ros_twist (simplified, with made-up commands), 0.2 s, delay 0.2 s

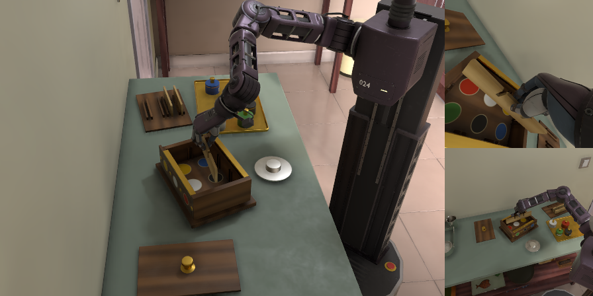R 601 -250 154, -10 -14 -98, 81 -59 0, 1, tips 12 32 104, 20 46 106, 6 46 105, -8 29 54, -18 33 44. Base. Camera 1314 406 914, -60 -50 -62, -65 76 1

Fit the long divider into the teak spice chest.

twist: {linear: {x: 0.002, y: -0.002, z: -0.071}, angular: {x: -0.03, y: -0.02, z: 0.00}}
gripper: {position: 0.000}
thumb: {thumb_x: 0.000, thumb_y: 0.000, thumb_z: 0.000}
index: {index_x: 0.000, index_y: 0.000, index_z: 0.000}
middle: {middle_x: 0.000, middle_y: 0.000, middle_z: 0.000}
ring: {ring_x: 0.000, ring_y: 0.000, ring_z: 0.000}
little: {little_x: 0.000, little_y: 0.000, little_z: 0.000}
cmd_vel: {linear: {x: 0.000, y: 0.000}, angular: {z: 0.00}}
